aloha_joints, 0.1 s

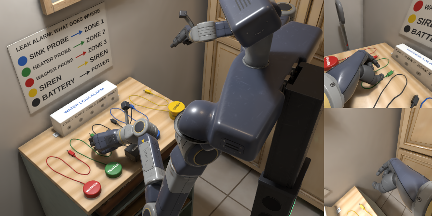R joints 81 91 -91 125 -144 77 -39, 490 -358 225, 67 18 -72, 26 -97 0, 12, tips 15 27 124, 15 66 125, 6 44 74, -10 40 66, -22 39 60. L joints 48 23 -89 103 -32 -76 124, 538 126 51, 67 -30 -68, -47 -88 -8, 12, tips 15 -27 125, 15 -65 126, 6 -44 74, -10 -40 66, -22 -39 60. Torso joints 626. Base. Camera -196 806 1072, 41 -62 -67, -85 -53 -2
[0.830, 0.394, -1.550, 1.801, -0.556, -1.332, 2.158, 0.13, 0.015, -0.027, 0.125, 0.015, -0.065, 0.126, 0.006, -0.044, 0.074, -0.010, -0.040, 0.066, -0.022, -0.039, 0.060, 1.417, 1.594, -1.587, 2.177, -2.507, 1.352, -0.679, 0.13, 0.015, 0.027, 0.124, 0.015, 0.066, 0.125, 0.006, 0.044, 0.074, -0.010, 0.040, 0.066, -0.022, 0.039, 0.060, 0.626, 0.000, 0.000, 0.000]

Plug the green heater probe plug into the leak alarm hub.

[0.608, 0.425, -1.401, 1.714, -0.580, -1.444, 2.259, 0.13, 0.015, -0.027, 0.125, 0.015, -0.066, 0.126, 0.006, -0.044, 0.074, -0.010, -0.040, 0.066, -0.021, -0.039, 0.060, 1.417, 1.594, -1.587, 2.176, -2.507, 1.352, -0.680, 0.13, 0.015, 0.027, 0.124, 0.015, 0.066, 0.125, 0.006, 0.043, 0.074, -0.010, 0.040, 0.065, -0.021, 0.039, 0.060, 0.626, 0.000, 0.000, 0.000]
